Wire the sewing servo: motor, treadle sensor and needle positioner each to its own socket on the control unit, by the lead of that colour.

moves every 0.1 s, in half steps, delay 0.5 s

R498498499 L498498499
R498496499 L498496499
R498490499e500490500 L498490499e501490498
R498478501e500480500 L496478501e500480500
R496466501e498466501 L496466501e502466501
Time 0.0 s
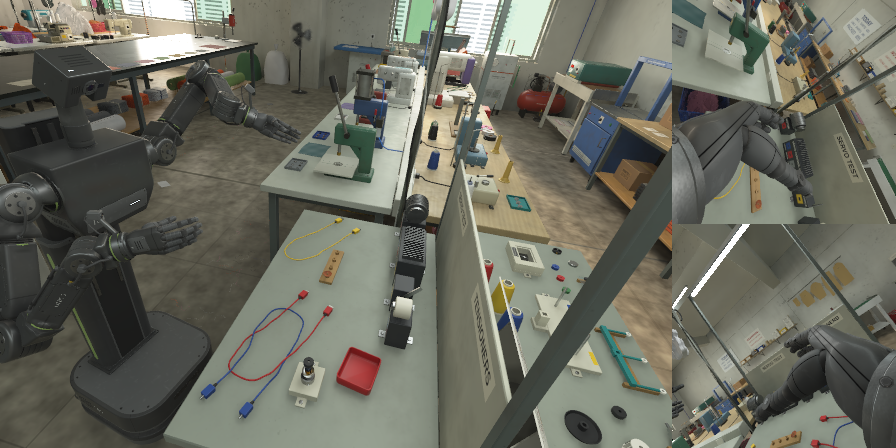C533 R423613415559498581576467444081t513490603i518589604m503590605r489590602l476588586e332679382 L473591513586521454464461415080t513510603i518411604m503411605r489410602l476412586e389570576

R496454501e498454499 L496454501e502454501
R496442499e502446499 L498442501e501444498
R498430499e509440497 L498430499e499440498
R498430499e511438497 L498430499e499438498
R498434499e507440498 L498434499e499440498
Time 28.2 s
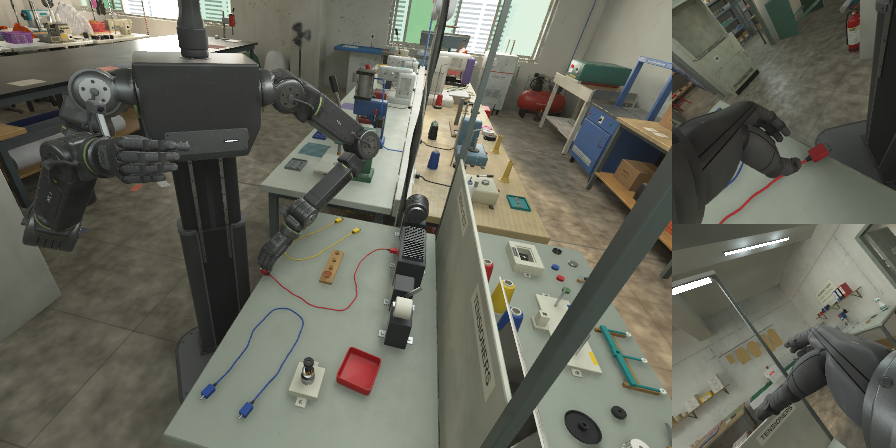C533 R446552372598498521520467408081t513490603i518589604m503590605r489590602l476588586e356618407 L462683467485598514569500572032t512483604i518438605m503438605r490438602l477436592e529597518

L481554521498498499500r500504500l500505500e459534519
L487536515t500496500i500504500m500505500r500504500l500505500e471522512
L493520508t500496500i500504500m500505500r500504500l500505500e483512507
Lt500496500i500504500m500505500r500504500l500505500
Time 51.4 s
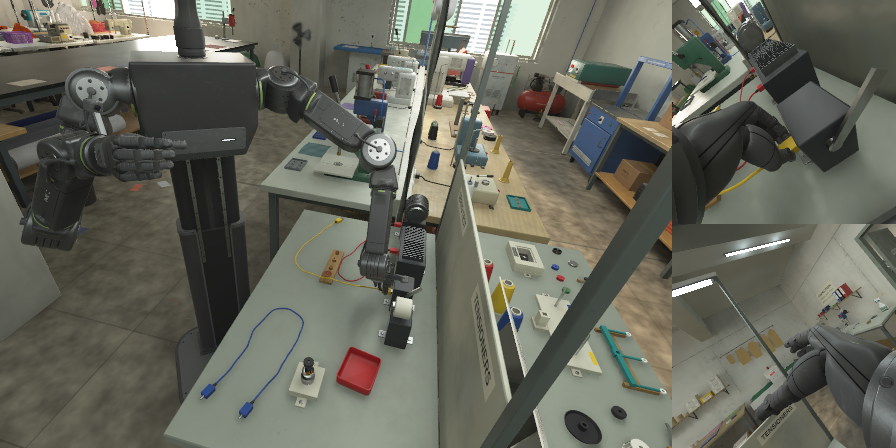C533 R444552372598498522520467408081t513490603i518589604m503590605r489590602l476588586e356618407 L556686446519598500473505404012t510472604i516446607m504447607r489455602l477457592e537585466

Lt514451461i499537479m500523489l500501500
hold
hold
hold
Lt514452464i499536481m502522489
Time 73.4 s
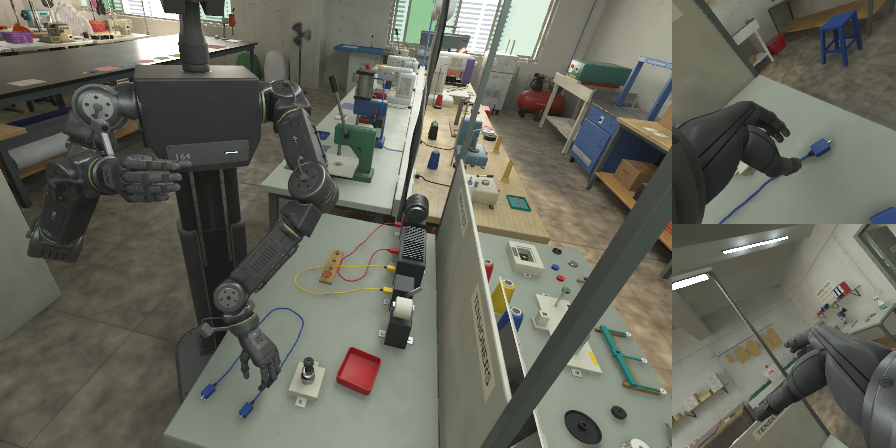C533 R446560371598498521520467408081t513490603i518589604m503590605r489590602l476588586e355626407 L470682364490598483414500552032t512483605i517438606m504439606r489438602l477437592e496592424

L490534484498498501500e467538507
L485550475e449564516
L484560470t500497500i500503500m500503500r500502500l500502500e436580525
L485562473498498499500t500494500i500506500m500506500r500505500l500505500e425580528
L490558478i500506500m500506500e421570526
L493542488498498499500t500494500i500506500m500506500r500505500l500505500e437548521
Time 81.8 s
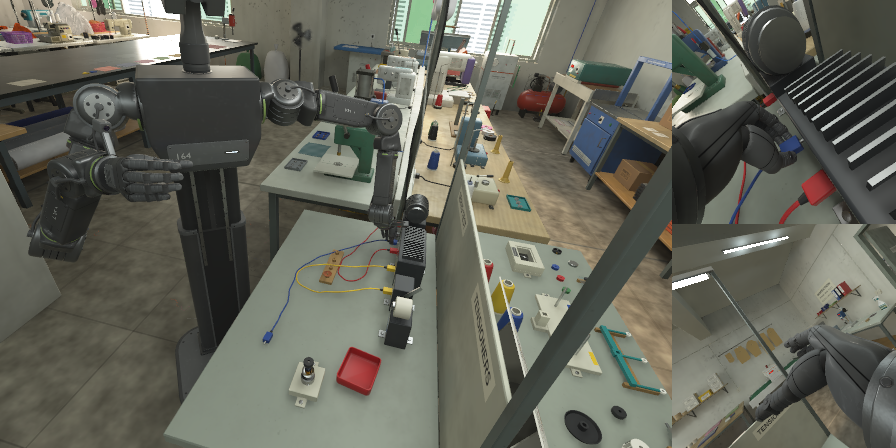C533 R446560372598498522520467408081t513490603i518589604m503590605r489590602l476588586e356626407 L570686513523597497471504404014t511474604i518447605m504447605r489453602l477453592e543576514

L506500493t510453464i499530484m501517492r501507497
L511500493t510453463i499531483m501518491l500501500
L514500489i499532483m499519491r501506497
L518500489t509453463l500501500
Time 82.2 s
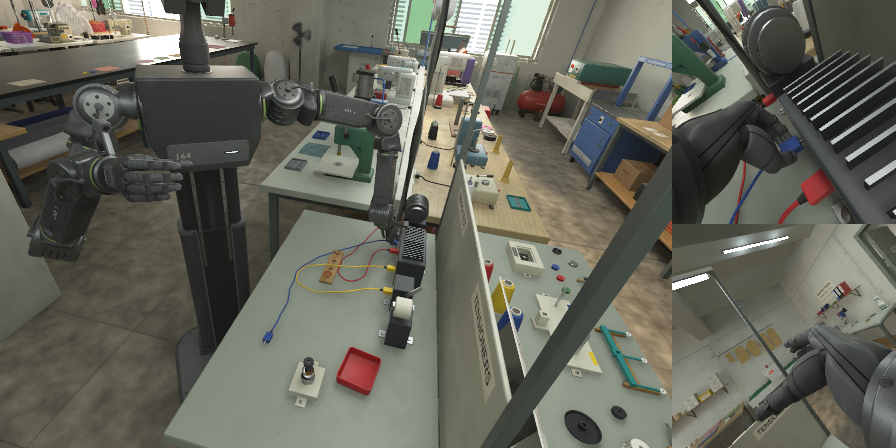C533 R446560372598498522520467408081t513490603i518589604m503590605r489590602l476588586e356626407 L570686512523597497471504404013t512474604i517447605m503447605r490454602l477453592e543576514

L521500485t509452462i498532482l500501500
L521500485
L522500484
hold
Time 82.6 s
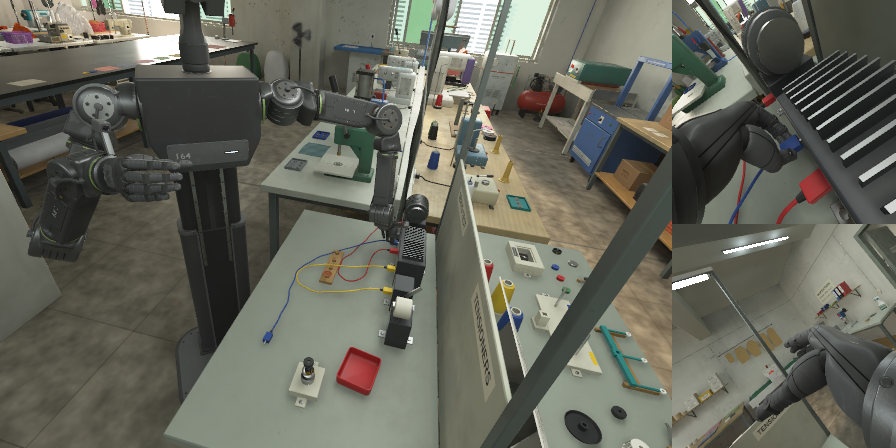C533 R446560372598498522520467408081t513490603i518589604m503590605r489590602l476588586e356626407 L570686512522597497471504404012t513472604i518447606m508447605r490454602l477453592e543576514

hold
hold
hold
Lt510454465i499532483r500505498l500501500
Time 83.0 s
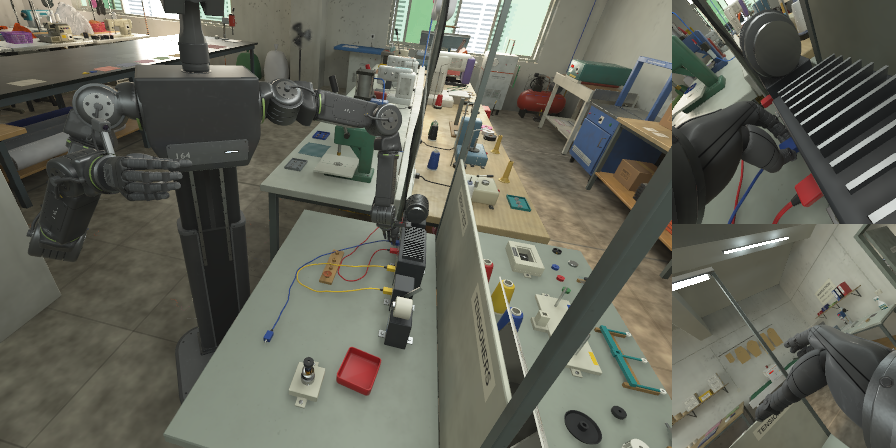C533 R445559372598498522520467408081t513490603i518589604m503590605r489590602l476588586e356626407 L571686512522597498472504404012t512472604i518447606m508447606r490454601l477454592e543576513

L513502491t509458473i499528486m496517492r500504498
L507502496t507463480i499525489m496515494r500504499
L500502500t507467483i500523490r501503499
L494502505t507469486i499522492m501514495
L490502505t507470486i501521492
L486502506t507471487i504520493m501513495
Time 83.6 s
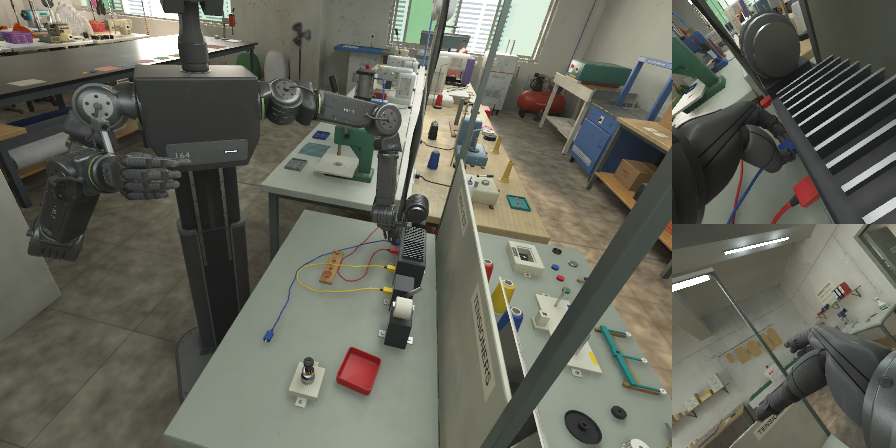C533 R445559372598498522520467408081t513490603i518589604m503590605r489590602l476588586e356626407 L572686511522597498472504404012t510472603i517447606m508447606r490454602l477454592e543576513

Lt507472488i503519493m500512495r500502499
hold
Lt504473489i498518493
hold
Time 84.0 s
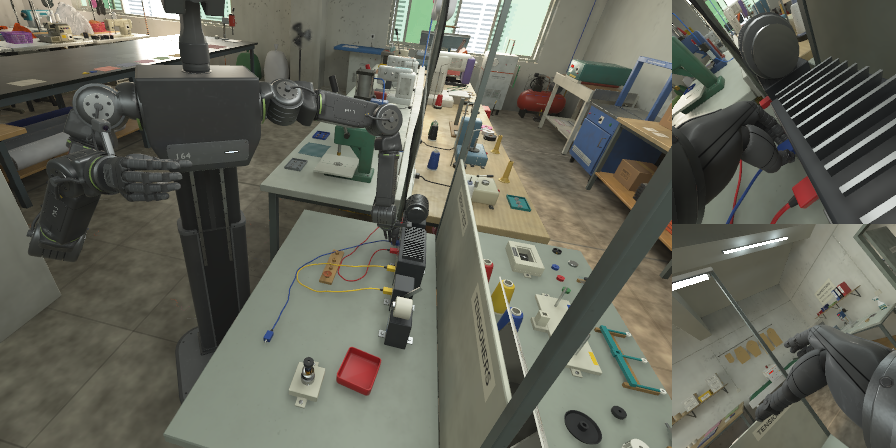C533 R446560372598498521520467408081t513490603i518589604m503590605r489590602l476588586e356626407 L572686511523597497471504404013t509472604i513447606m503447606r490453602l477455592e543576513

Lt503473489
hold
Lt503474490i501517494m501511496
Lt502482493i501511496m500506497r500496501l499496501
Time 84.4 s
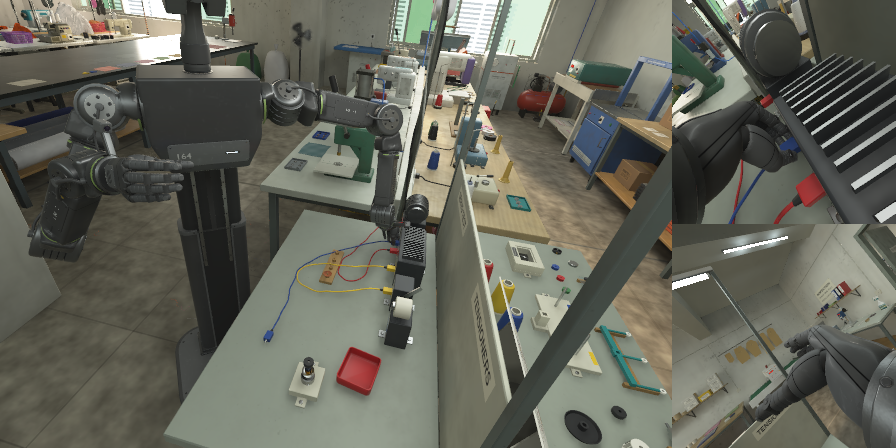C533 R446560372598498521520467408081t513490603i518589604m503590605r489590602l476588586e356626407 L571686512523597497471504404013t512473604i520447606m503448606r490455601l477455592e543576514

L495498503t501497498i501500498m500497498r500490501l499491501
L495496503t500508500i500492499m500491499r500485501l500484500
Lt499510500i500491499m500491499r500487500l500486499
Lt499510500i500492500m500493500l501491499
L496494501t500505500i500497500m500497500l500496499
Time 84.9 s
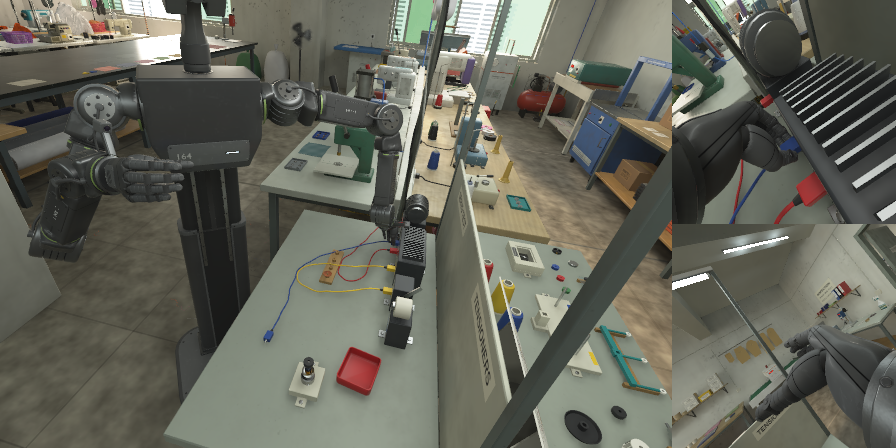C533 R446560372598498521520467408081t513490603i518589604m503590605r489590602l476588586e355626407 L571686512523597497471503404013t513473605i517447606m503448606r490455601l477455592e543576514

L484478504t500501500l500498500
L466460500498502499500t500499500l500499500
L441446482492506498500
L419442457486510498500
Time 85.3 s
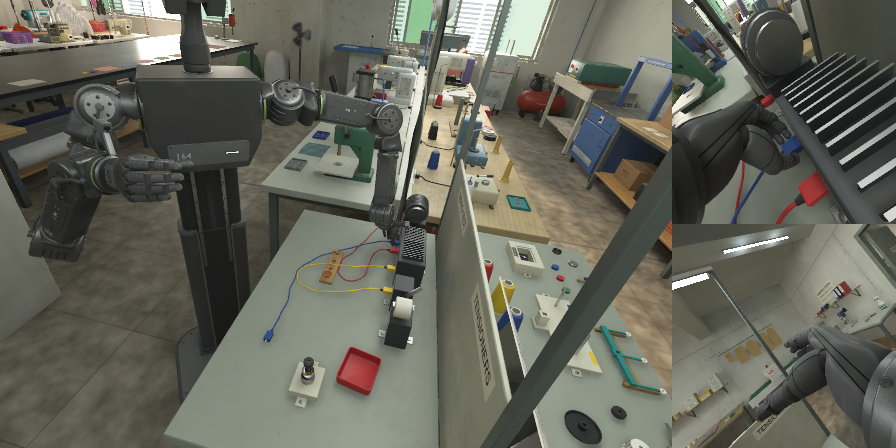C533 R446560372598498522520467408081t513490603i518589604m503590605r489590602l476588586e355626407 L571686512523597497471504404026t513479604i518441605m503441605r490441602l476441592e543576514

L407450428484516497500
L405460407482522499500
L407470393481526501500
L411478386480528502500
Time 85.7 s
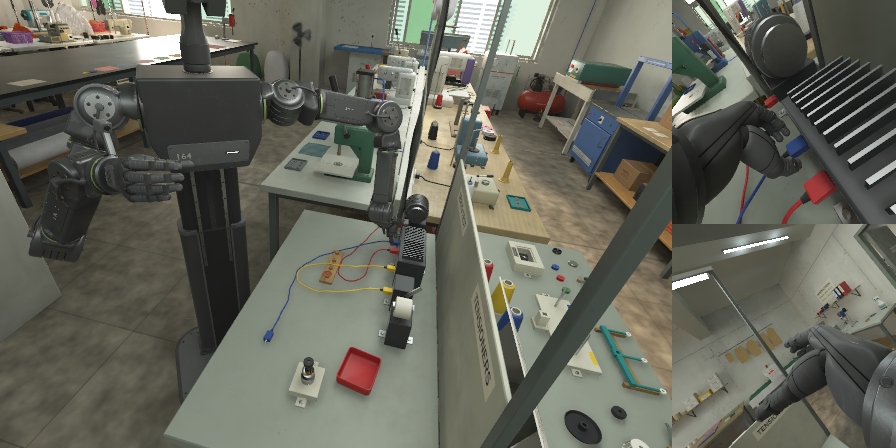C533 R446560372598498522520467408081t513490603i518589604m503590605r489590602l476588586e356626407 L569684512523597497471504404033t513484604i518438605m503438605r490438602l477436592e543574517

L414482382482530505500
L416486383484532506500
L417488381485536508500
L417490379485538508500e514536433
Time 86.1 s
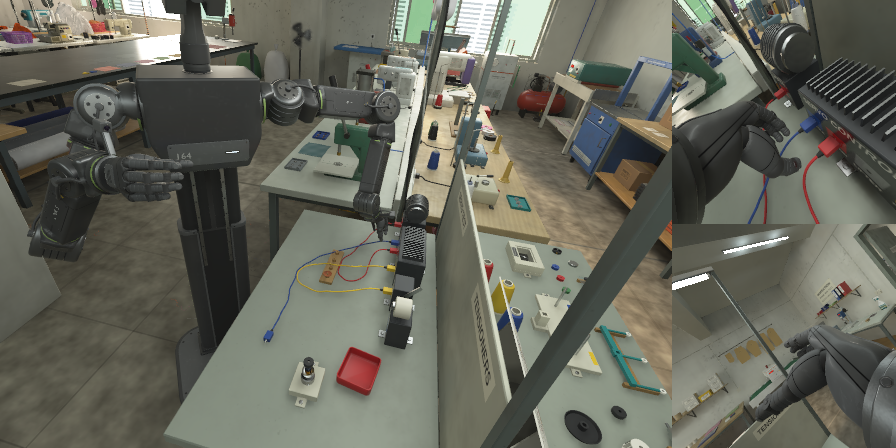C533 R446560372598498521520467408081t513490603i518589604m503590605r489590602l476588586e356626407 L556676503523597488464497407032t513483604i518438605m503438605r490438602l477436592e541569521

L417492379487540509500e515532421
L417494379489542509500e515526400
L416496383491546510500e511520380
L414498384491548508500e507514366
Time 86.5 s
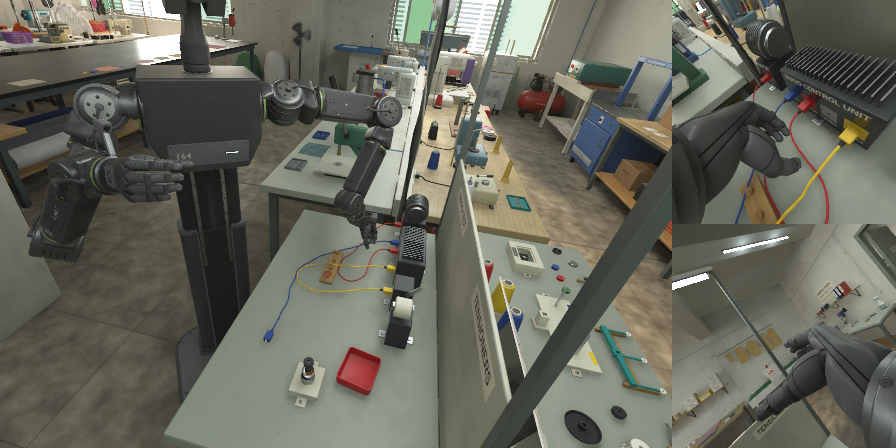C533 R446560372598498521520467408081t513490603i518589604m503590605r489590602l476588586e356626407 L543673485518595476450488414032t513483604i518438605m503438605r490438602l477436592e543572517

L411500388494550505500e497512351
L407504391495554503500e485512347
L403508393496556499500e471512339
L397512398499560498500e455514338
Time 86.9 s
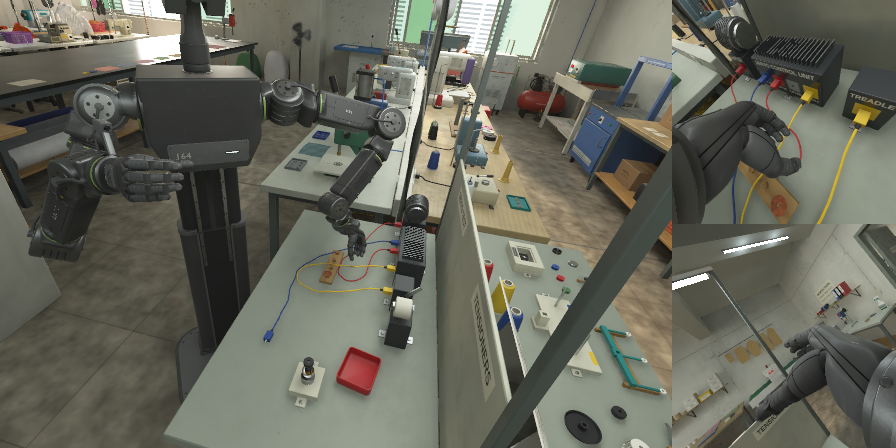C533 R446560372598498521520467408081t513490603i518589604m503590605r489590602l476588586e356626407 L529672465508594466434479428032t513483604i518438605m503438605r490438602l477436592e545578505

L393516403499562496500e439514340
L392520409500564494500e426514348
L389524417500564492500e415516360
L389526423503564489500e410520377
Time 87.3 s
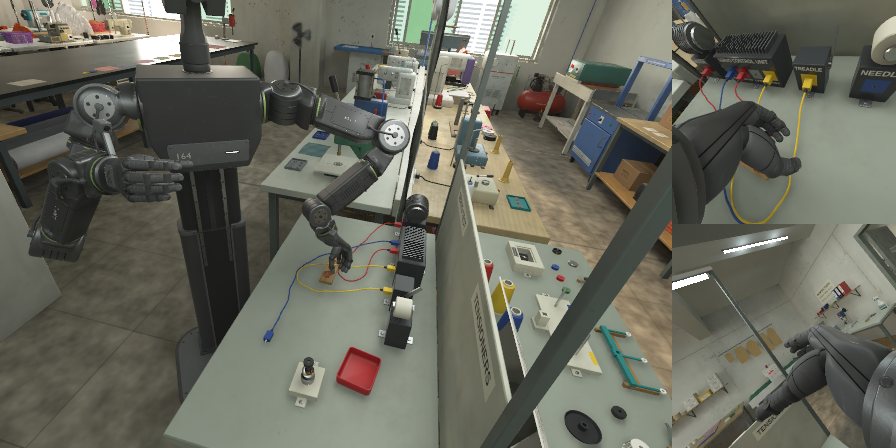C533 R446560372598498521520467408081t513490603i518589604m503590605r489590602l476588586e356626407 L515672447495593463418475448032t513483604i518438605m503438605r490438602l477436592e545581483

L389528431503564489500e406524395
L393530439506564487500
L406528451505556489500
L425522463505546491500
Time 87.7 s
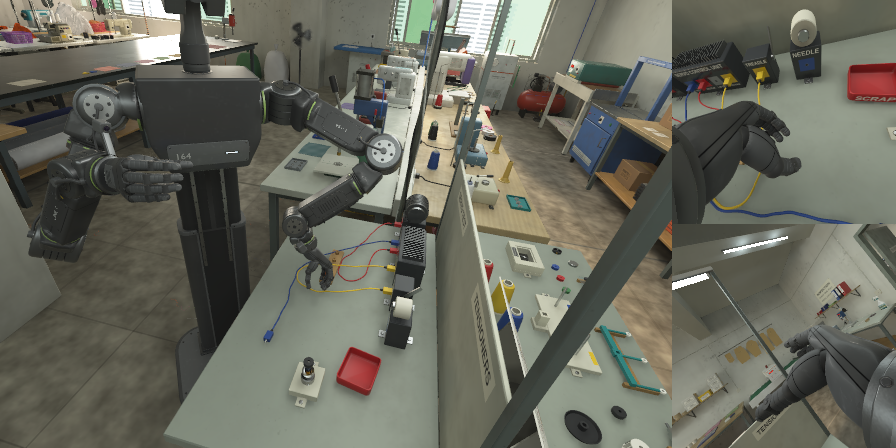C533 R446560371598498521520467408081t513490603i518589604m503590605r489590602l476588586e356626407 L499675431485593466405476478032t513483604i518438605m503438605r490438602l477436592e537583458

L451514477502530494500
L474506490
hold
hold
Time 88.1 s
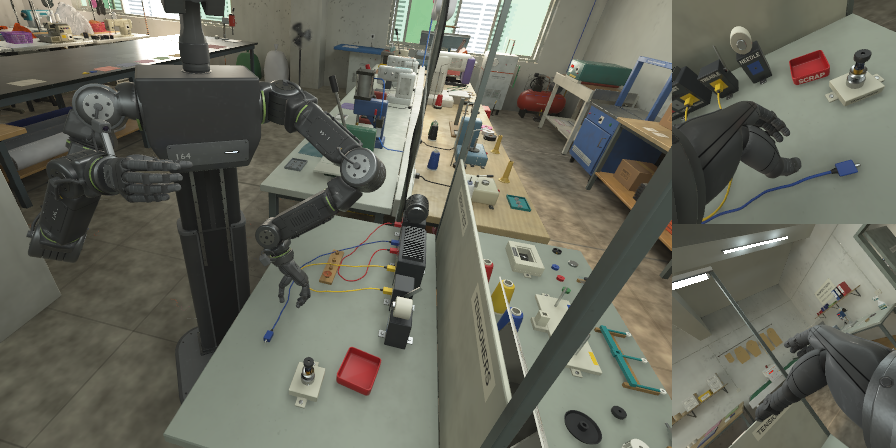C533 R446560371598498521520467408081t513490603i518589604m503590605r489590602l476588586e355626408 L482679420480594474402483511032t513483604i518438605m503438605r490438602l477436592e522587440

hold
hold
L498520493500496492500e473510486
L496538484503494482500e442518470
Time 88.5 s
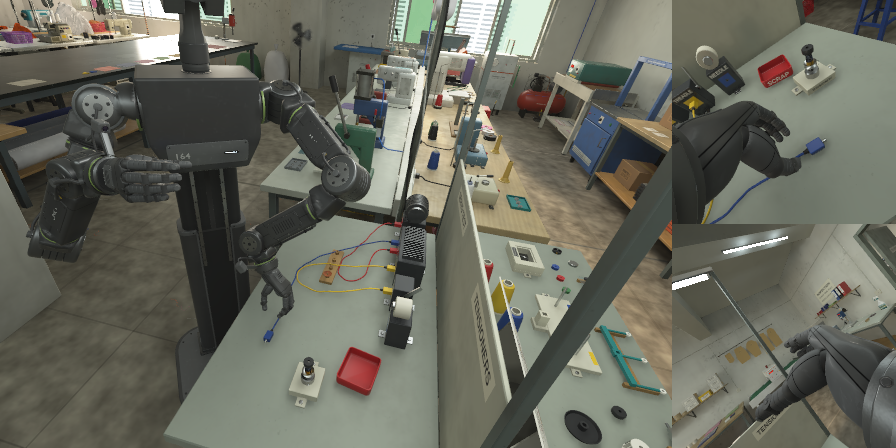C533 R446560371598498521520467408081t513490603i518589604m503590605r489590602l476588586e355626408 L472682415480596480406486531032t513483604i518438605m503438605r490438602l477436592e514589433

L493556475502494478500e424534469
L490562470502494478500t500497500i500502500m500503500r500502500l500503500
L490562470501496484500t500495500i500504500m500505500r500504500l500505500
L491554474501496490500m500505500r500504500l500505500
L494536486500498494500t500496500i500504500m500505500r500504500l500505500
